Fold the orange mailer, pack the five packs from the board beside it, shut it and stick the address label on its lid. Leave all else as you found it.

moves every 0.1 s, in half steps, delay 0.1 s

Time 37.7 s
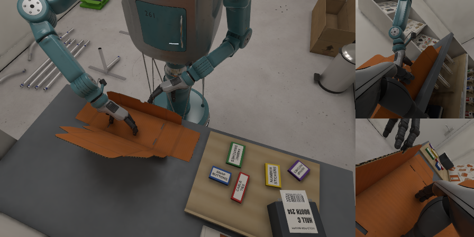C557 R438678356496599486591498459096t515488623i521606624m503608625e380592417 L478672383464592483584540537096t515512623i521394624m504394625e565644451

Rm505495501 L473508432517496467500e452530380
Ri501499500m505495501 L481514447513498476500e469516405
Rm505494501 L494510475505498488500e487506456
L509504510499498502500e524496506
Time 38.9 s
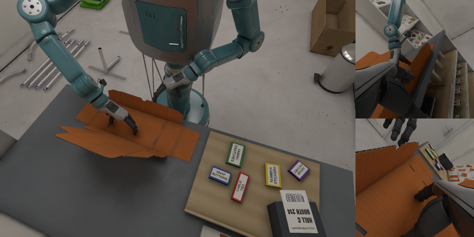C557 R438678356497599485591497460096t515487623i521602625m505607625e379592418 L486670388471595488588531536096t515512623i521394624m502391625e576642443

Ri500494502 L520494507
Ri500493502m501494502
Ri500492502
Ri501492502
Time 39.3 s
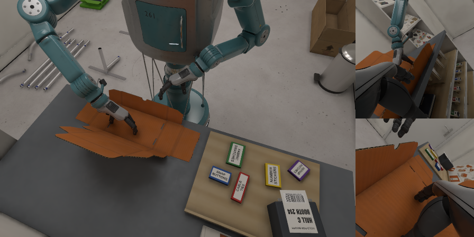C557 R438678356497599486592497460096t515487623i520601625m505606625e379592418 L490669390472595487587531538096t515512623i521394624m504393625e582638447

Rt501504501i501492502
Ri501492502
Rm501495501
Ri501492502
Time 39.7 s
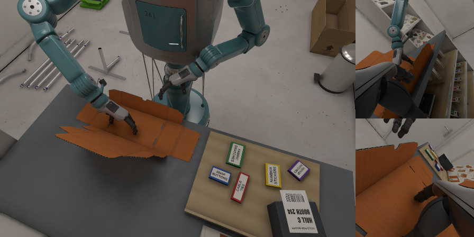C557 R438677356497599485592497460096t515487622i520600626m505606626e379592418 L490669390472595487587531538096t515512623i521394624m504393625e581638447

Rt501505502
Rt501506502
Ri502492502m500496501
Ri502492501m500496500
Rt502506501i502493501
hold
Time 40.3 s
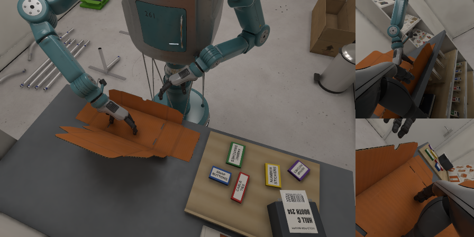C557 R438677356497599485592497460096t515487623i520600626m505605626e379592418 L490669390472595487587531538096t515512623i521394624m504393625e581638447

Rt502507502
Rm500498501
Rt502507502i502491502
hold
Ri503490502
Ri503489502m500499500
hold
Rt502505501m499499500
Rm499500500
Rt502504500
hold
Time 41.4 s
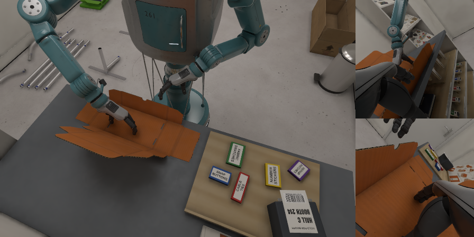C557 R438677356497599486592497460096t515489623i521600625m504605625e379592418 L490669390472595487587531538096t515512623i521394624m504393625e581638447

R502518510m500501500 L505498497
R521502520509502502500m500502500 L535490481501498496500
R545486532515506501500 L569480463504498493500
R567488546516506498500t501501501e528454464 L585474453506496492500e568458457
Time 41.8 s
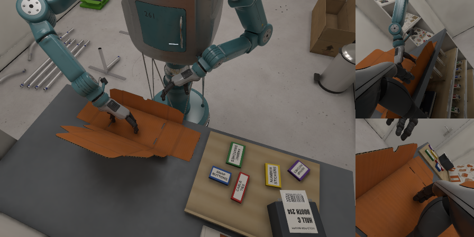C557 R441677358498599489591498458093t516492623i522594627m504606625e379591417 L495667387474596488587529539096t515512623i521394624m504393625e584637445

R577498553516502496500t499497501i499505500e529474468 L586474448509494494500e564452460
R565508556514500497500t498496500i498513498e519502485 L580482441516488498500e556454460
R547508548510500498500i498513497 L574490433521484503500e547458456
R525504537504498499500t499498500 L567494428526480506500
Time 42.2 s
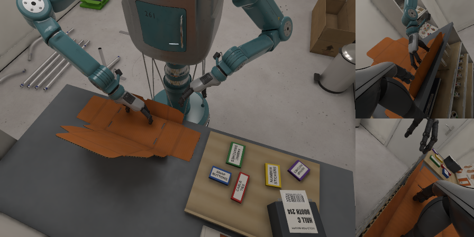C557 R455677370500600499590500457096t516489623i522600626m504606625e384586412 L513662376477597495585523547096t515512623i521394624m504393625e598627436

R512502532502494500500t500499500i500504499 L561496430527478510500
R507500527500492500500 L539502441526476512500
R504502526500492500500i500502499 L515508451524476513500
R502502516 L494512460520474516500
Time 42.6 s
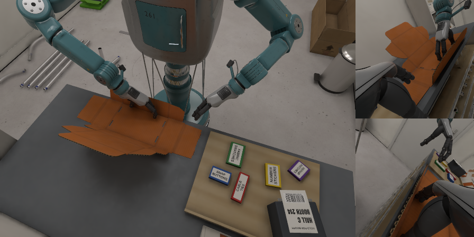C557 R458677376500600500592500461096t515488623i521605624m504607625e384587412 L523662363468594510575518564096t515512623i521394624m504393625e603622428

R501502506502498500500 L481514465519474518500
L474516471519474518500
Ri501501500 L474516471518474516500
Rm501499500 L474516471518474516500
